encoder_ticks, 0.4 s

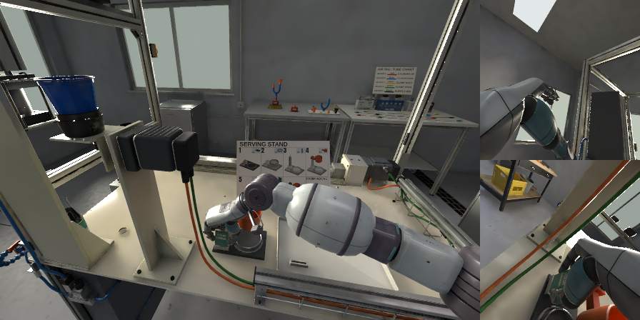R joints 96 24 -78 97 78 -55 -24, 689 161 63, 14 6 -99, 1 100 6, 24, tips 22 27 153, 22 87 155, 9 56 80. L joints 139 119 -40 135 -124 72 -98, 294 620 769, 93 27 -25, 0 -68 -73, 119, tips 21 14 152, 30 -130 154, 6 -130 154. Torso joints 427. Base. Head 10 27. Camera 230 16 599, 88 15 -45, 17 -98 0
3135,2317,1166,3148,2934,1426,1774,24,22,27,153,22,87,155,9,56,80,3630,3402,1596,3583,632,2873,929,119,21,14,152,30,-130,154,6,-130,154,427,0,0,2048,2162,2356

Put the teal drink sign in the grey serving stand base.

3124,2317,1179,3132,2968,1432,1756,9,23,33,152,23,82,154,9,55,81,3630,3402,1596,3583,632,2873,929,119,21,13,152,30,-130,154,6,-130,154,427,0,0,2048,2161,2355
